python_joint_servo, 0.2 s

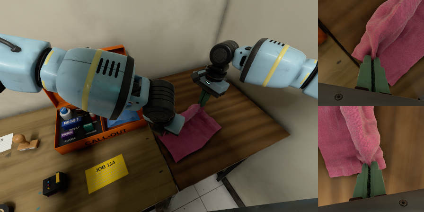R joints 112 39 -91 81 96 -83 -79, 569 -222 874, -9 15 -99, 86 51 0, 2. L joints 131 4 -115 102 84 -57 65, 455 -61 876, 22 -15 -96, -57 -82 0, 2. Torso joints 402. Base. Head -6 49. Camera 193 -8 1304, 66 -7 -75, -10 -100 0
right.servo_j([1.954, 0.675, -1.596, 1.412, 1.684, -1.450, -1.386])
right.gripper.move(0.002)
left.servo_j([2.293, 0.078, -2.004, 1.786, 1.469, -0.993, 1.138])
left.gripper.move(0.002)
torso.move(0.402)
base.move(0.000, 0.000, 0.000)
head.move(-0.099, 0.850)

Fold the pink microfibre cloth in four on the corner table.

right.servo_j([1.956, 0.719, -1.624, 1.474, 1.681, -1.427, -1.363])
right.gripper.move(0.003)
left.servo_j([2.281, 0.034, -2.005, 1.775, 1.469, -1.016, 1.225])
left.gripper.move(0.003)
torso.move(0.404)
